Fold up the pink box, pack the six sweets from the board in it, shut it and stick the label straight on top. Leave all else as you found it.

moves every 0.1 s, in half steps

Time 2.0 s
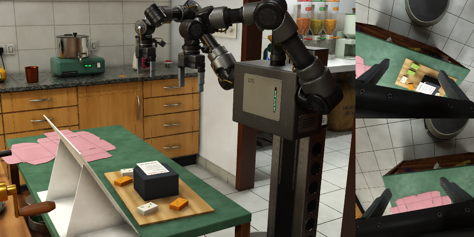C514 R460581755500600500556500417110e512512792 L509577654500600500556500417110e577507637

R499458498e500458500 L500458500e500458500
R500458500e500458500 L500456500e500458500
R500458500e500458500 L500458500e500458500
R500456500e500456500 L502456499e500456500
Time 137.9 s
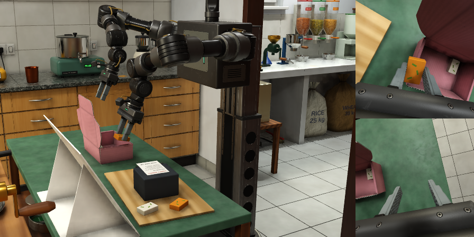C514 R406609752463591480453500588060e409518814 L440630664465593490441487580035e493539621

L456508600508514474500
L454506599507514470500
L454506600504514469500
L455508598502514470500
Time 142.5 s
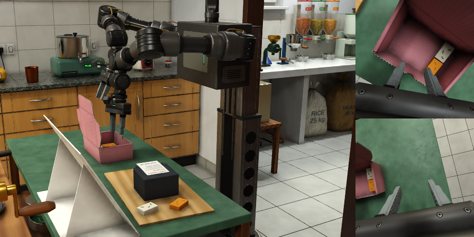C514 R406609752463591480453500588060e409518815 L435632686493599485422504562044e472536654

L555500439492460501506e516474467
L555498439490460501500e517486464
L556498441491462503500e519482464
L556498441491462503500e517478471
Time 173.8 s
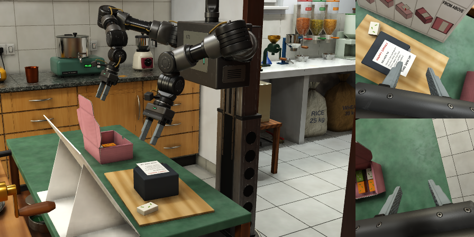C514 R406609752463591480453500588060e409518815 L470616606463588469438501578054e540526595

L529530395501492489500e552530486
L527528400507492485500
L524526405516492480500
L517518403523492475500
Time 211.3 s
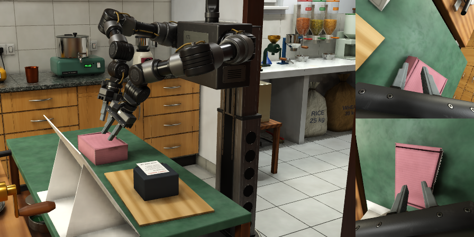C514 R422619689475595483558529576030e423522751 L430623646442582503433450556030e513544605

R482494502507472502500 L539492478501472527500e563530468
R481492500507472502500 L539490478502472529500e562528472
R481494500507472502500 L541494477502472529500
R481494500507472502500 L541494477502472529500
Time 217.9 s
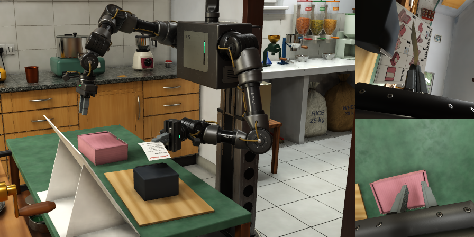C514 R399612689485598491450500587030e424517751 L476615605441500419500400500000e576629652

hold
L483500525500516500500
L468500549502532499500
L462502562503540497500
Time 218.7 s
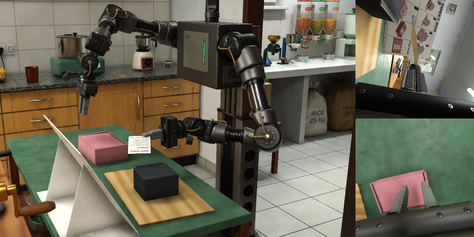C514 R399612689485598491450500587030e424517751 L465615623415502447499400498000e583622640

L463500564501542497500
L465500565501542497500
L465502565501542497500e492458439
L465502565504540499500
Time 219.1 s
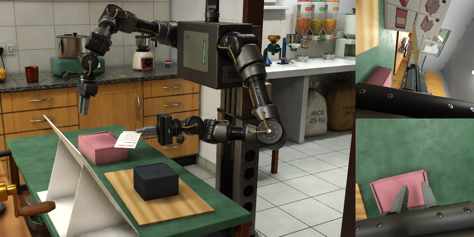C514 R399612689485598491450500587030e424518751 L458615636404504473496400498000e583615630

L467500564504540499500
L467500564501542497500
L468502566501542497500
L469502564501542497500
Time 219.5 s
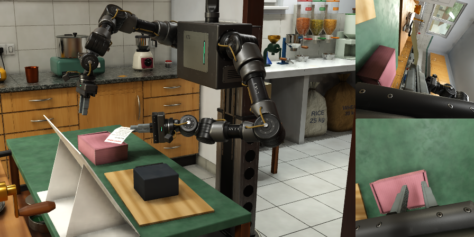C514 R399612689485598491450500587030e424517751 L451616649400505501495400498000e578609621

L470500565503542497500
L469500564503542497500
L470500565501542497500
L472500565501540497500
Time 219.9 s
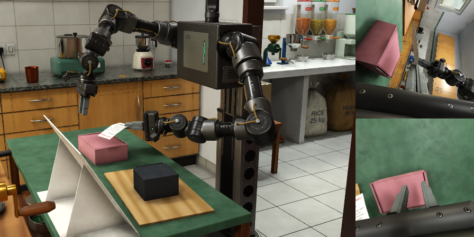C514 R399612689485598491450500587030e424517751 L445616662405507529493400498000e569605616

R502502499 L470500567501540497500
R507508489501500497500 L464500574502530499500
R514516478504500494500 L456502576502520499500
R516520471506500492500 L450520564504512492500e428520525
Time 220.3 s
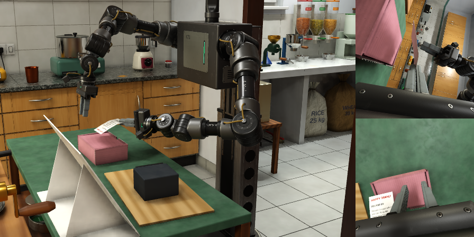C514 R400614687487599492450500587030e425520748 L438616677413507549491400498000e556607617

R517520471506500492500 L448540539507504485500e436516524
R517520471504500492500e519540464 L461550522512500479500
R517518471504502492500 L480546509513500476500
R518520473506502492500 L494536500513500476500
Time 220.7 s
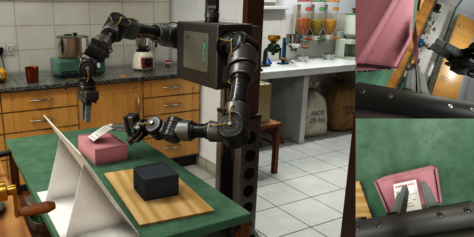C514 R404618681493600496450500587030e430527739 L430625683415514551478403491000e546610621

R518520473506500492500e537546453 L497526497512500479500
R518520473506500492500 L497520499511500482500
R516520473504500492500 L497514499507500485500
R511512482
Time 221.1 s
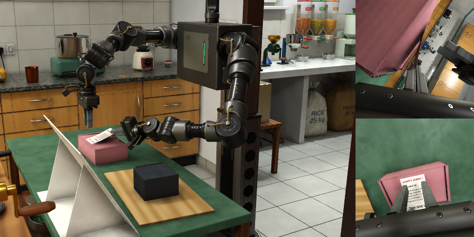C514 R407622675499600500451500587030e439536730 L430630683418521553466407484000e544609621

L500502500501500497500
R500498500500500500500
L501500502
hold
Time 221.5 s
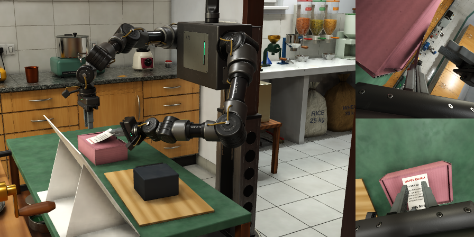C514 R408622674500600500450500587030e440537728 L430630683418522553465408484000e544609621

hold
R503546501
R505586502
R505584502
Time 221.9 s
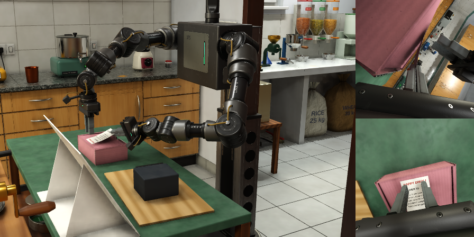C514 R409631675500600500450500587030e441544727 L430630683418522553465408484000e544609621

R500546500
R500522500
R500514500
hold
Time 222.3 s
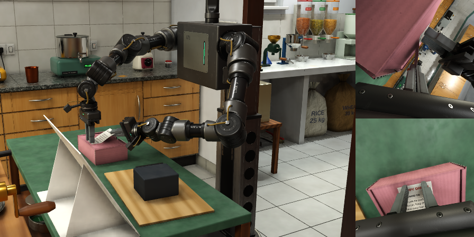C514 R408637674500600500450500587030e442548727 L429630682418522553465408484000e544609621

L503498501500500500514
L503496501500500500509
L505492502
L516488509
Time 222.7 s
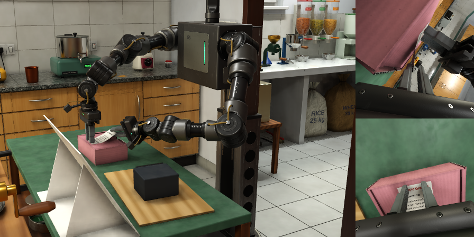C514 R408637674500600500450500587030e442549726 L430629683418522552465408484009e545609621

L530486519
L535496515493500509500
L532510506482502517500
L528518503478502522500
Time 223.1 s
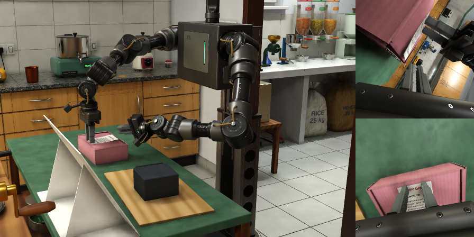C514 R408637674499600500450500587030e442549726 L437628686417520552470405489008e550610621

L526518502478502522500
L527520504478502522500
L524522502477500520503
L513534500486500513503
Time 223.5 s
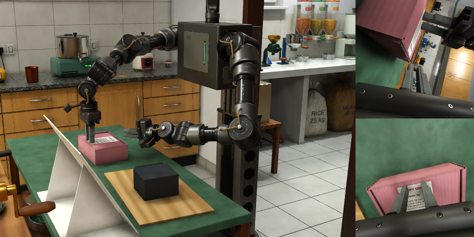C514 R408637674499600500450500587030e442549727 L443632686415515550486401505008e557612622

L498544494496500506503
L484536491501500502495
L482520489
L485506493
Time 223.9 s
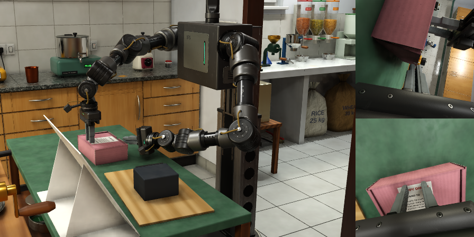C514 R408637674499600500450500587030e442549727 L441638685414514549488401507003e557614625

hold
hold
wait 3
L497502497
hold
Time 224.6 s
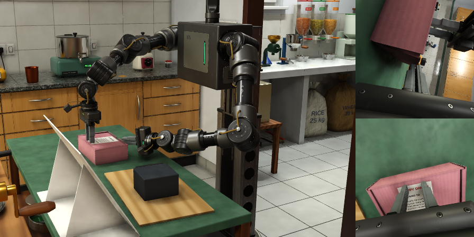C514 R408637674499600500450500587030e442549727 L440639684414514549488401507003e556614625

hold
L497502499
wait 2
R506512506
R519512512
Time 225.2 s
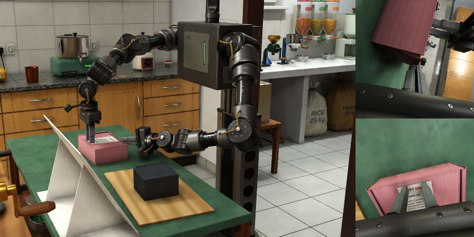C514 R409637675499600499451500587030e442548727 L440639684414514550488401507003e556614625

R532510521
R542510524
R542510524
R540510524
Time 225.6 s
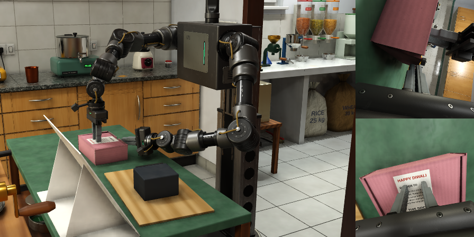C514 R415637679498600499450500587030e434543733 L440639684414514550488401507003e556614625

R539508522
R539508522
R535508522
R536506524
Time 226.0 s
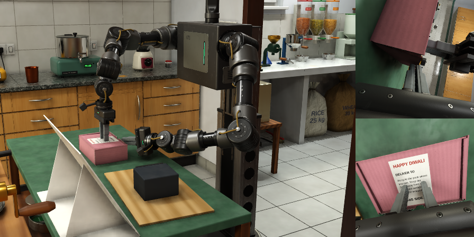C514 R422637682498600499450500587030e430541738 L440639684414514550488401507003e556614625

R538506523
R537506521
R527506516
R516506509
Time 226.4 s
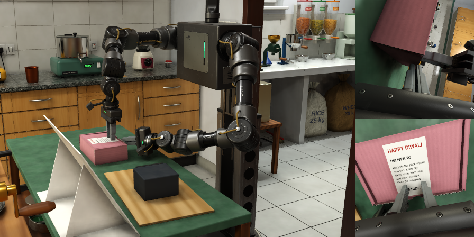C514 R428638686499600499450500587030e427540741 L440639684414514549488401507003e556614625

hold
hold
hold
R498464507499500503540 L510474505
R495424516496500508540 L523450507e516478480
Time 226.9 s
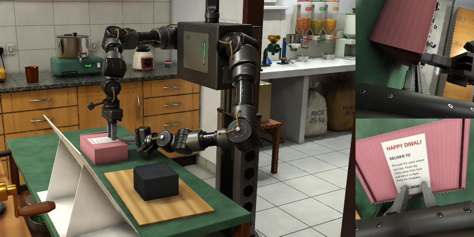C514 R429636687498600499450500587034e426539742 L441638684414514549488401507003e556614624

R490406539493500511540 L534436501
R490420563493500511531 L539442491
R485434579493500511500 L540450476
R483442586493500511500 L540456463500500500540
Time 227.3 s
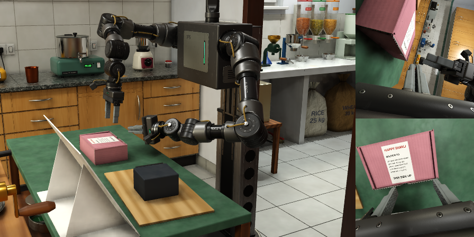C514 R427619698490599494450500587079e419525756 L448625682414514549488401507003e563607618

R484448588493500511500e471448586 L541460458500502500540
R486446589493500511500 L542458456500502500540
R486446589493500511500 L542458456500500500540
R487450585495500510500 L539462459500500500530
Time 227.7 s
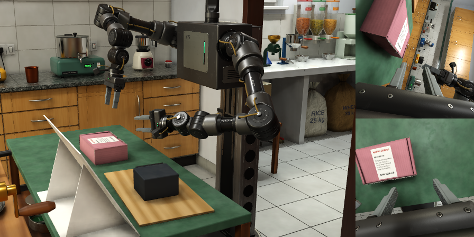C514 R424608716482598489450501587079e413515774 L457617673414515549487401507044e572597610

R492468556498500507500 L525476474
hold
R498500501
hold
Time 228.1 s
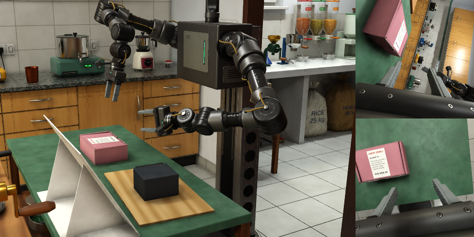C514 R423604723479597488450500587079e413512781 L460614670414515550488401507060e575593608

hold
hold
hold
L503500501
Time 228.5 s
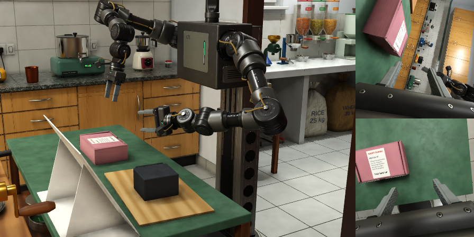C514 R423604723479597488450500587079e413512781 L460614670414514550488401507060e575593608

L503500501
hold
hold
hold
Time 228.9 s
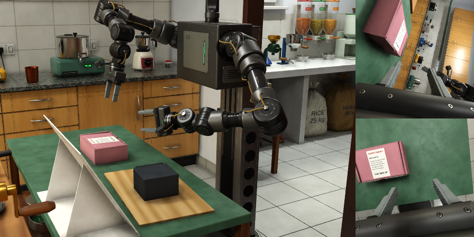C514 R423604723479597488450500587079e413512781 L460614670414514550488401507060e575593608

hold
hold
hold
hold
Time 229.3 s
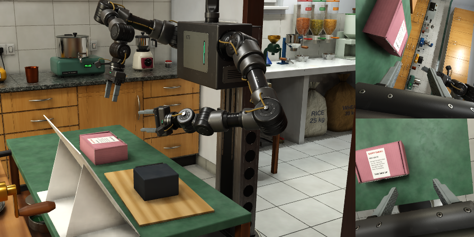C514 R423604723479597488450500587079e413512781 L460614670414514550488401507060e575593608

hold
hold
hold
hold
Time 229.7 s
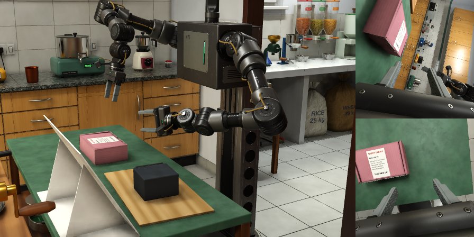C514 R423604723479597488450500587079e413512781 L460614670414514550488401507060e575593608

done
